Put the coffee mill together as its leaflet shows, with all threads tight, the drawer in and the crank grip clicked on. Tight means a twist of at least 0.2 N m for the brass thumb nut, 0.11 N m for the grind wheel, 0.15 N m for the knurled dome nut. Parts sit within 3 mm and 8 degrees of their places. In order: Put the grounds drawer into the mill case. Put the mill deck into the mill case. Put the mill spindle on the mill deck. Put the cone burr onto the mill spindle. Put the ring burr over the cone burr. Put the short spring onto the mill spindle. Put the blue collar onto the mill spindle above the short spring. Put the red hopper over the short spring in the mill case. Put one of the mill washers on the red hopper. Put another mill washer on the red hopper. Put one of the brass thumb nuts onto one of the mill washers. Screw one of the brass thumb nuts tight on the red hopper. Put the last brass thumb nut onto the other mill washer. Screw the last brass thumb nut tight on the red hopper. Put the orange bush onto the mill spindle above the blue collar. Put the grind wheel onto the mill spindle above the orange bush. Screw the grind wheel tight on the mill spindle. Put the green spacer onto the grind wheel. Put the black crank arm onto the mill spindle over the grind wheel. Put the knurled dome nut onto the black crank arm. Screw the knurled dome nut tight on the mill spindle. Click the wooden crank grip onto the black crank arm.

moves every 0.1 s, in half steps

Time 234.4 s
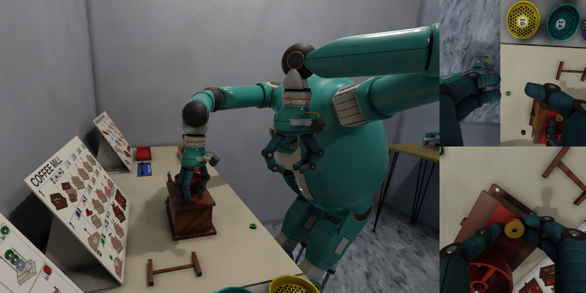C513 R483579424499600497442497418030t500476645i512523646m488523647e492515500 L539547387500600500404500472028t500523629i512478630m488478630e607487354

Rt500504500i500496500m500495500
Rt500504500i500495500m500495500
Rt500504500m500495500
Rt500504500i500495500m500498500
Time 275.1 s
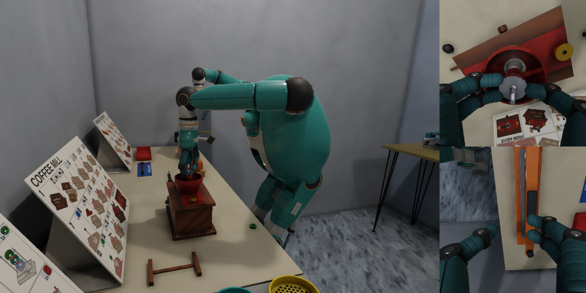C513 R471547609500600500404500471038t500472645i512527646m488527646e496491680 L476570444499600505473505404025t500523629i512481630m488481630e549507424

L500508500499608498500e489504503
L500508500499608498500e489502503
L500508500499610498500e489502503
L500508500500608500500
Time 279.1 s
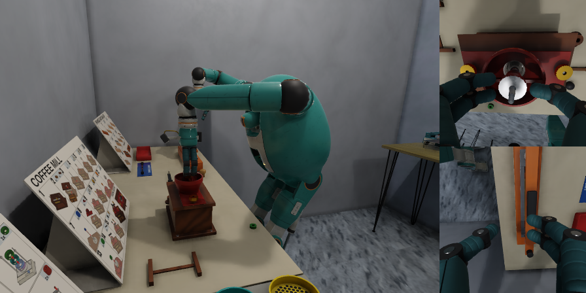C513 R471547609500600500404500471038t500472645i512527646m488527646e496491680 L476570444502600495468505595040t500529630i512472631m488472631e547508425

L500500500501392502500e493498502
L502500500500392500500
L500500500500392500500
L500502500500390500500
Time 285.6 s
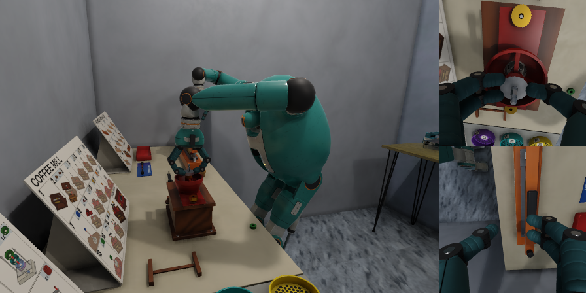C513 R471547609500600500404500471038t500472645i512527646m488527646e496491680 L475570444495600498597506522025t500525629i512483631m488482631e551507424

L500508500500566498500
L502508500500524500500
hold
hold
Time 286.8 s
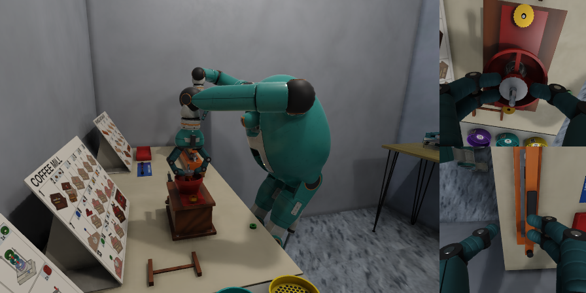C513 R471547609500600500404500471038t500472645i512527646m488527646e496491680 L476570444495600498589505545036t500530629i512477631m488476631e550507424

L500500500500394500500t500499500i500495499
L500500500500392502500t500498500
L500502500500390500500
L500498500502390500500
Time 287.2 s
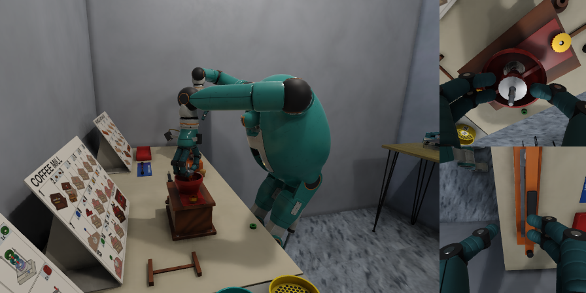C513 R471547609500600500404500471038t500472645i512527646m488527646e496491680 L476570444499600495529505596040t500529629i512472631m488472631e548507425

L500500500501392502500
L500502500500392502500
L500502500500390500500
L500500500500390500500e493496502
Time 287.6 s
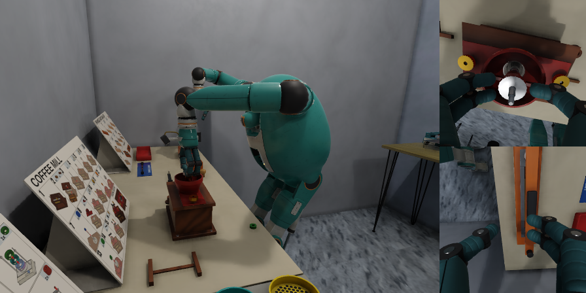C513 R471547609500600500404500471038t500472645i512527646m488527646e496491680 L476570444502600496449505586040t500529629i512472630m488472631e546508425

L500500500500392500500
L500500500500392500500
L502500500500392500500
L502500500500392500500
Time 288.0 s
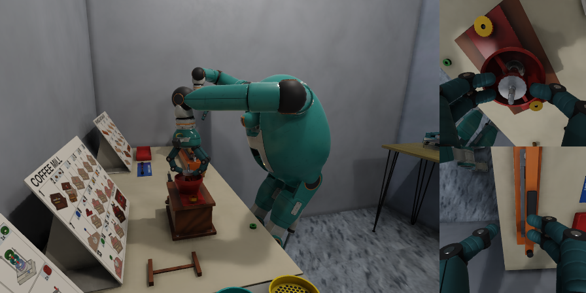C513 R471547609500600500404500471038t500472645i512527646m488527646e496491680 L476570444505600499403505522040t500529629i512472630m488472631e546508425

L500500500500392500500
L500500500500390502500e504494499
L500500500500390502500
L500500500502392500500
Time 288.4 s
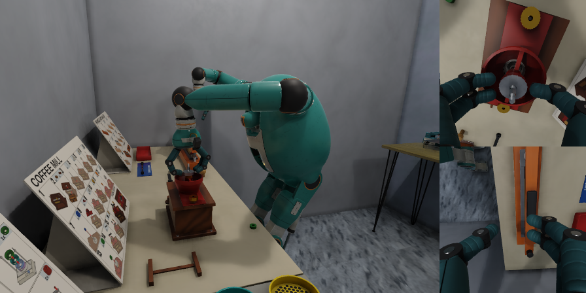C513 R471547609500600500404500471038t500472645i512527646m488527646e496490680 L476570444504600502417505444040t500529629i512472630m488472631e547507425

L500502500502392500500
L500500500500392500500
L500500500500392500500
L500500500500392502500e507492498
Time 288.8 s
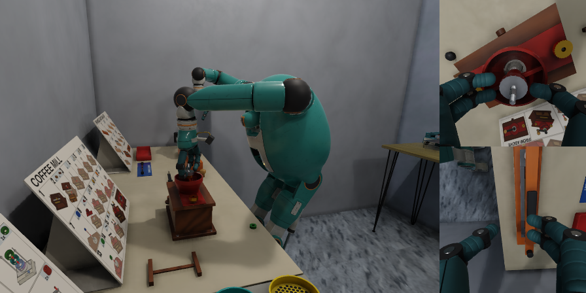C513 R471547609500600500404500471038t500472645i512527646m488527646e496490680 L476570444501600505484505401040t500529629i512472630m488472631e548507425

L500500500500392502500
L500498500502392500500
L498498500502390500500
L500502500500398500500
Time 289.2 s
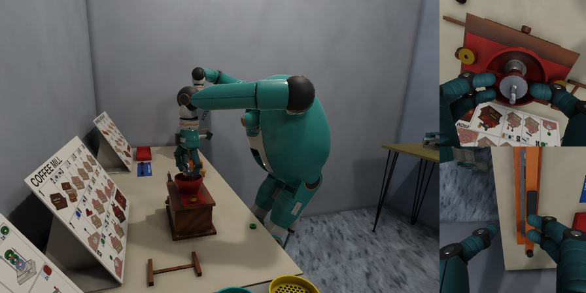C513 R471547609500600500404500471038t500472645i512527646m488527646e496491680 L476570444497600504561505421040t500529629i512472630m488472631e550506424

L500502500500436500500e502492500
hold
hold
hold
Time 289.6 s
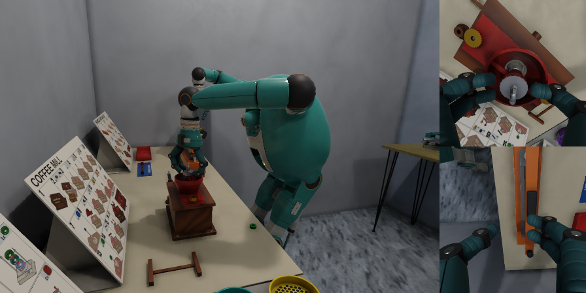C513 R471547609500600500404500471038t500472645i512527646m488527646e496491680 L476570444496600503581505441040t500529629i512472630m488472631e551505424

Lt500495500i500504500m500505499
Li500505500m500506499
Lt500495500i500505500
Lt500502500i500505500m500505500
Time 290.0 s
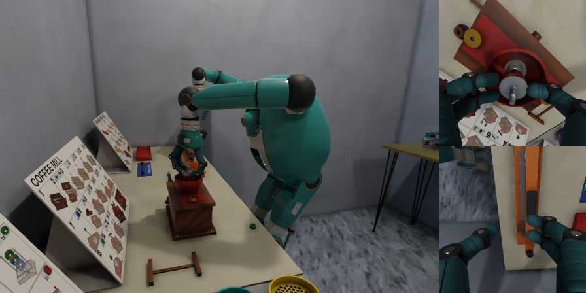C513 R471547609500600500404500471038t500472645i512527646m488527646e496491680 L476570444496600503581505441031t500525630i512476630m488477630e551505424

Li500505500m500505500
Li500505500m500505500
Li500505500m500505500
Li500505500m500505500
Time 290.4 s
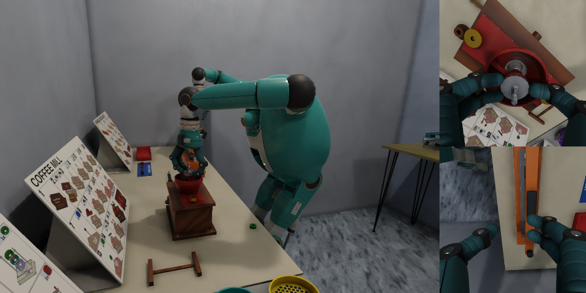C513 R471547609500600500404500471038t500472645i512527646m488527646e496491680 L476570444496600503581505441029t500528630i512482630m488482631e551505424

Li500505500m500501500
Lt500493498i500502499m500502499
Lt500484494i500507496m500508496
Lt500479490i500513492m500514492
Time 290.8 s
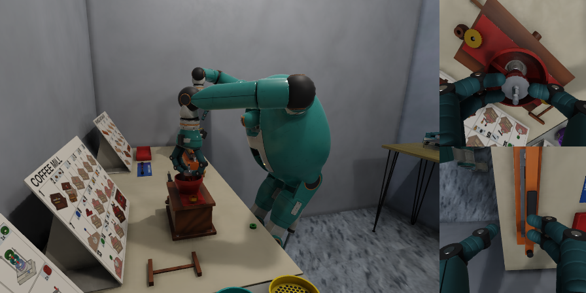C513 R471547609500600500404500471038t500472645i512527646m488527646e496491680 L476570444496600503581505441025t500526629i512483631m488483631e551505424

hold
L500504500t500480490i500517491m500517491
L500508500500506500500
L502508500500544500500t500479489i500518490m500519490
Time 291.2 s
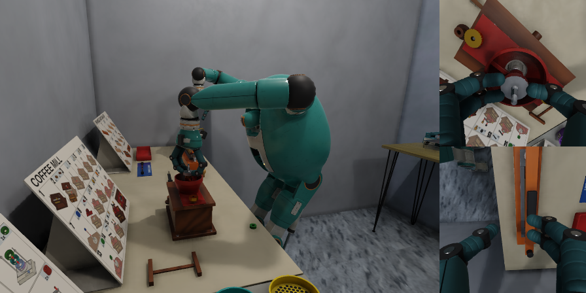C513 R471547609500600500404500471038t500472645i512527646m488527646e496491680 L475570444496600503580505441025t500525629i512483631m488483631e551505424

L502508500500586498500t500478488m500519489
L500508500499606498500
L500508500499610498500
L502508499500612498500
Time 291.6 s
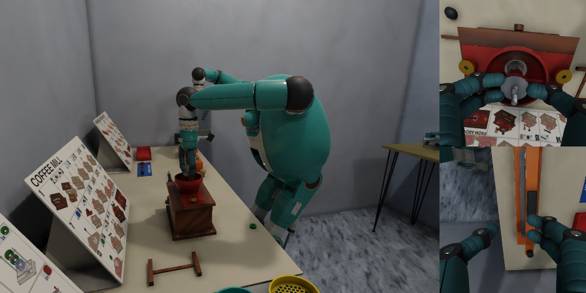C513 R471547609500600500404500471038t500472645i512527646m488527646e496491680 L476570444499600505521505402025t500525629i512483631m488483631e549506424

L500508498500612500500
L500508498498610500500
L500508500498610500500e489500503
L498508500499610498500
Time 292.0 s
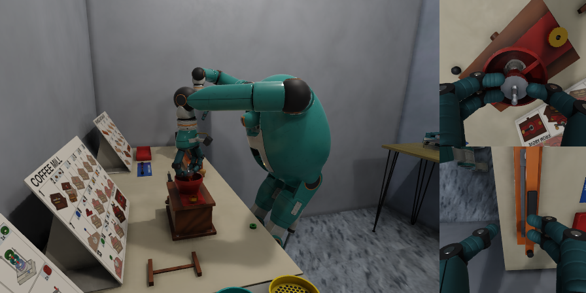C513 R471547609500600500404500471038t500472645i512527646m488527646e496491680 L476570444503600504443505418025t500525629i512483631m488482631e548507425

L498508500499610498500
L498508500500612500500
L498508500500612500500
L498508500498612500500
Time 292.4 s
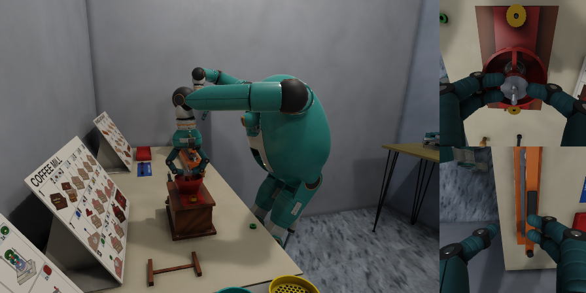C513 R471547609500600500404500471038t500472645i512527646m488527646e496491680 L476570444505600501401505486025t500525629i512483631m488482631e546508425

L498508501498610500500
L498508501500610498500i500519489
L498508501500610498500e500498500
L498508501500612500500e500496500
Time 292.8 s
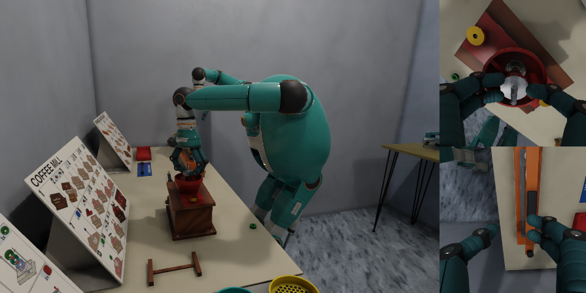C513 R471547609500600500404500471038t500472645i512527646m488527646e496491680 L476570444504600497422505562025t500525629i512482631m488482631e546508425

L497508503500612500500e504498499
L497508503500612500500
L497508503498612500500
L499508504499610498500
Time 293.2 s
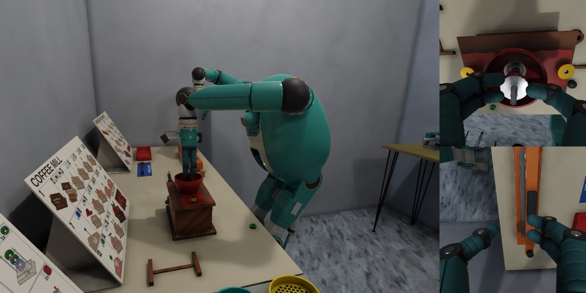C513 R471547609500600500404500471038t500472645i512527646m488527646e496491680 L476570443500600495492505600025t500525629i512482631m488482631e548507425

L499508504500610498500
L499508504500612498500
L499508504500610500500
L500508502500610498500
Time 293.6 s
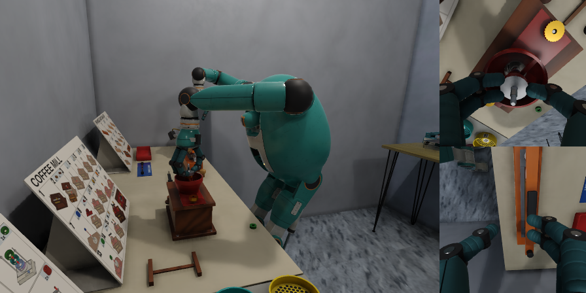C513 R471547609500600500404500471038t500472645i512527646m488527646e496491680 L476570444496600496567506574025t500525629i512482631m488482631e550507424

L500508502500610498500e507498498
L500508502500610498500e507498498
L501508502500604498500e504500499
L502508500500566500500
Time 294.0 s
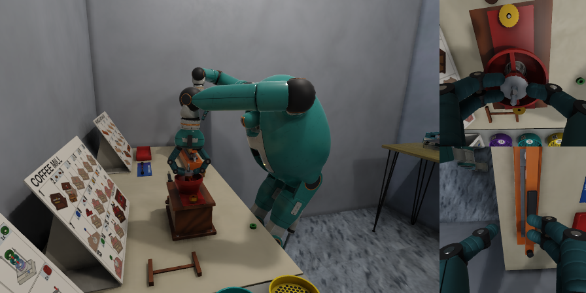C513 R471547609500600500404500471038t500472645i512527646m488527646e496491680 L475570444495600500600505503025t500525629i512483631m488482631e551507424

L500508500500524500500
Lt500479489i500519488
hold
Lt500482491i500517490m500517490
L502508500500502498500t500492497i500508497m500508497
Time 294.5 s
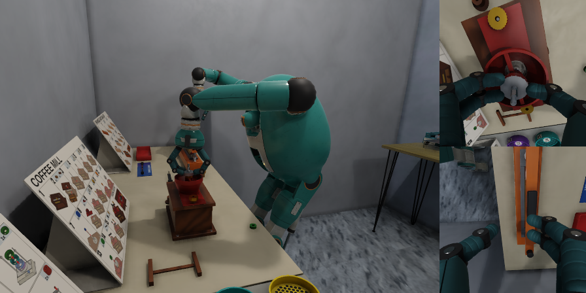C513 R471547609500600500404500471038t500472645i512527646m488527646e496491680 L475570444494600500600506493025t500525629i512483631m488482631e551507424

L502508500500506498500t500501500i500499500m500499500
L500508500500500500500t500502500i500498500m500498500
L500508500500490500500t500503500i500497500m500496500
L500502500500460500500t500504500i500496500m500496500
